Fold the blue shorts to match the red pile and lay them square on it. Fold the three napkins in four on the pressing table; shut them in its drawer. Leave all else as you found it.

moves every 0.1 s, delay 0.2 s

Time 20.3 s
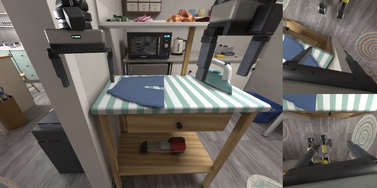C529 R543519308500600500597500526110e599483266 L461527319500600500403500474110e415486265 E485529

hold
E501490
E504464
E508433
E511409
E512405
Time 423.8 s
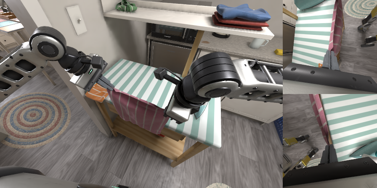C549 R519579302487595528546481587002e598538282 L468573325545587519453541422002e386554282 E509549

R507515519 L508515521500500500500
R509515520 L509515523
R509514521 L509515524
R509513521500499500500 L509514523
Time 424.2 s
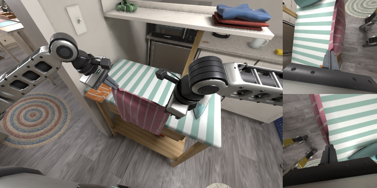C549 R522585308487595528546481587002e600541280 L471579332545587519453541422002e390558285 E509549

R510512521 L510512524
R510511521 L511511525
R511510522 L512511525
R511509522 L512510525
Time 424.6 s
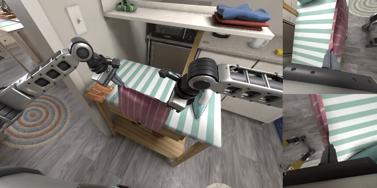C549 R526590317486595528545481587002e601543278 L475585343545587519453541422002e397562290 E509549

R511509522 L512509525
R511508522 L512509526
R512507523e499497502 L512509526
R512506523 L512507526
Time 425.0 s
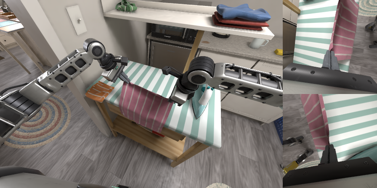C549 R531595327486595528545481587002e601545277 L481590354545587519453541422002e406564296 E509549

R512506524501500499500 L512506526
R512506525 L512506526
R512505525501500499500 L512506526
R512505525502501499500 L512506526
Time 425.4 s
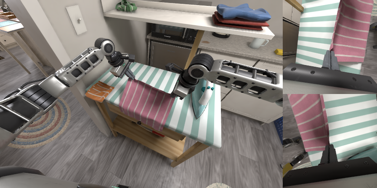C549 R536598337487595528545481587002e601544278 L487593365545587519453541422002e416563302 E509549

R513505526 L512505526
R513504527502500499500 L512504526
R513503525 L511504526
R512503523 L510503523
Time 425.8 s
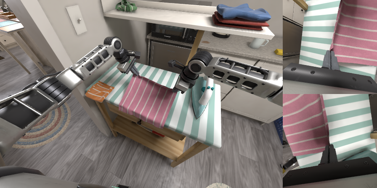C549 R541600348488595530545479586002e598545280 L492596377545587518453541422002e428560307 E509549

R509502519501500499500 L508502518
R506501513 L505501513
R503499507
R501499502501500500500 L500500502
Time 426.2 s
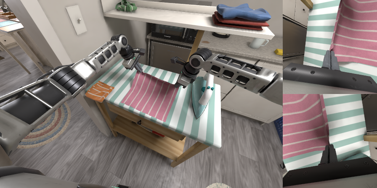C549 R546602358489594531545477586002e595545283 L497597386545587519453541422002e440553311 E509549

hold
R501500500 L500500500
hold
hold
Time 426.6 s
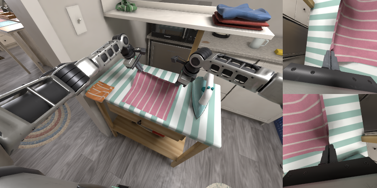C549 R547602360489594532545476586002e594545283 L498597388545587519453541422002e443552312 E509549

hold
R498498497 L496498497499500500500
R495496493499500500500 L493496492
R492495489498500500500 L490494486499500501500
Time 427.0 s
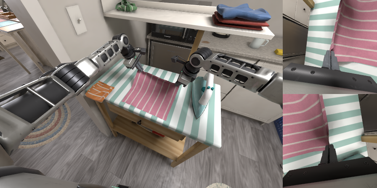C549 R547602360489594532545476586002e594545283 L498597388545587519453541422002e443552312 E509549

R490495486498500501500 L487493482e473509494
R490496482497500501500 L485494478498500501500e471508493
R490498479497500501500 L485496474497500501500e472508492
R490500478497500501500 L486498472496501501500
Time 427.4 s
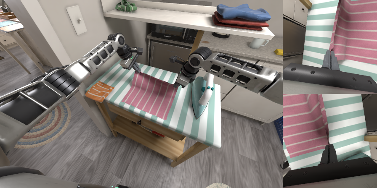C549 R543600355488595530545478586002e595545283 L493595381544588518453540422002e434556310 E509549

R490501478496499502500 L486500472496501502500
R490503479495499502500 L486503473495501502500
R491506479495499502500e504500497 L487507474494501502500
R491510479495499502500 L487513474493501503500
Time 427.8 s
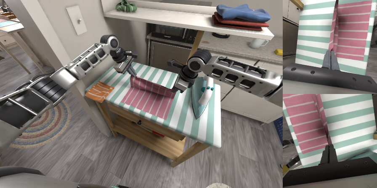C549 R538600345485596525545484588002e597545281 L487594370543590513451535420002e423560306 E509549

R491512481495499502500 L488517475493501503500
R491515482495500502500 L489519477493501503500
R491516483495500503500 L489521479493501504500
R493517484495499503500 L490523481493502504500
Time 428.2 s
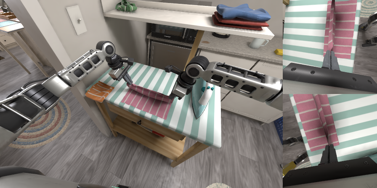C549 R534604337482597518545492589002e598547279 L482600359540592504449526418002e416563302 E509549

R494518485495499502500 L492525483493502503500
R494519488495499502500 L493525486492501504500
R495518490496499502500 L493522489492501504500
R497515492497499501500 L496517492494501503500
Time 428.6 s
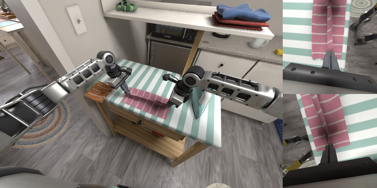C549 R531612330478597511544500590002e598551278 L478610351535593493446514417002e414566299 E509549

R498510494498500501512 L497513494496501502510
R497505495 L497507496498501501507
R497501494500500500517 L498502496500500501512
R496499493500500500500 L498499496
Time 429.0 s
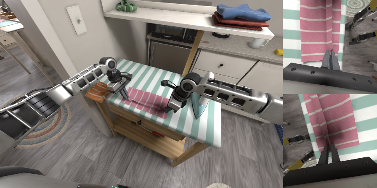C549 R529618326476597506544505590014e597554277 L476617347531594485444505417009e416568298 E509549

R497500493500500500514 L498500496500500500512
R497500493 L497500496
R497500493500500500513 L497500496500500500508
R496499493 L498500496
